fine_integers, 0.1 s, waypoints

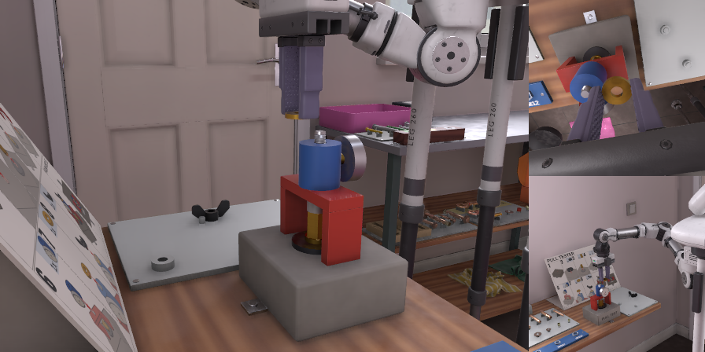R 658 182 201, -1 0 -100, -6 -100 0, 30. Camera 934 616 256, -46 -85 -25, -88 47 0
65799,18235,20099,31387,-904,-89,3016

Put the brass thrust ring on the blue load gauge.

64438,20213,20599,31371,-825,-94,2537
